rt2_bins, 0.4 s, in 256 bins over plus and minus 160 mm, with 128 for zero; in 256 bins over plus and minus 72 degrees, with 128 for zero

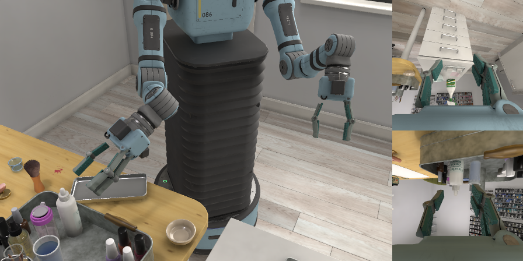R 567 -469 165, 37 -82 -44, 90 43 -4, 60. L 553 156 138, 51 -25 -82, 50 87 4, 66. Camera 1219 -423 721, -78 24 -58, 29 96 0

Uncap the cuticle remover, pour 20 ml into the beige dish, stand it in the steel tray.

0 124 129 116 122 121 128 128 128 128 128 128 128 128 116
